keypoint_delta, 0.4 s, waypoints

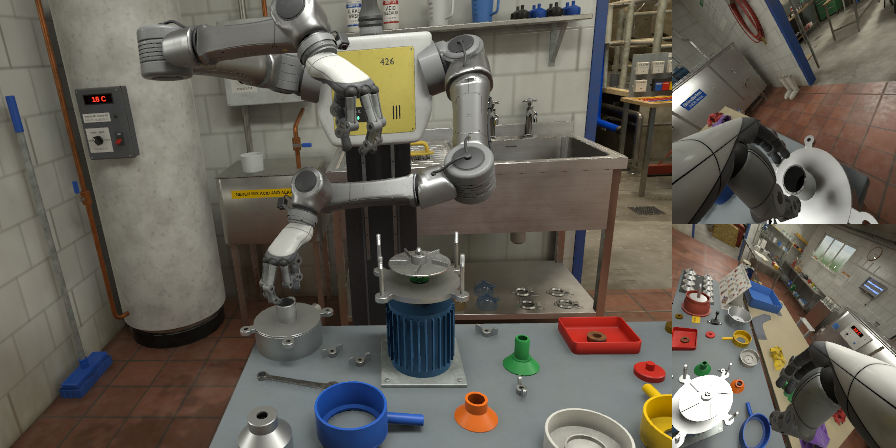R 25 140 803, 0 100 0, 64 0 -77, 33, tips 15 26 134, 26 75 135, 7 75 135, -11 44 71. L -145 475 963, 0 100 0, 55 0 84, 53, tips 13 -16 134, 25 -85 135, 7 -86 135, -11 -43 72. Base. Camera 602, -2 32 95, 100 7 0

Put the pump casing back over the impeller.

R500500500497500504503500497t500500500i500500500m500500501r500500500 L500513501503500504498500497t500500500i500501500m500500500r500500500 B500500500
